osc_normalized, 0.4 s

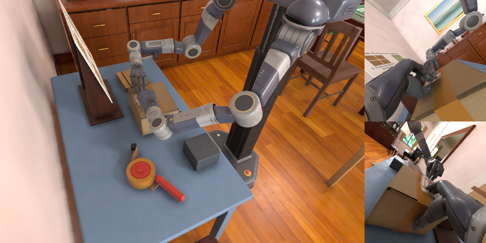R 498 -173 94, 12 50 -86, 19 83 52, 96, tips 15 -12 123, 21 105 124, 4 107 125, -13 107 122, -28 104 102. L 519 -54 144, -4 -72 -69, 6 69 -72, 15, tips 15 -31 124, 24 -61 125, 6 -60 125, -10 -41 62, -21 -39 57. Base. Camera 770 687 825, -35 -60 -72, -89 45 7

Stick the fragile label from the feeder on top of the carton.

[0.000, 0.000, 0.000, 0.000, 0.000, 0.000, -0.82, 0.000, 0.000, 0.000, 0.004, -0.024, 0.006, 0.005, -0.006, 0.006, 0.000, 0.000, 0.000, 0.000, 0.000, 0.000, 0.000, 0.029, 0.002, 0.000, 0.000, 0.000, 0.67, -0.002, -0.008, 0.004, 0.000, 0.000, 0.000, 0.006, -0.005, 0.006, 0.000, 0.004, 0.012, -0.003, 0.001, 0.012, 0.000, 0.000, 0.000]
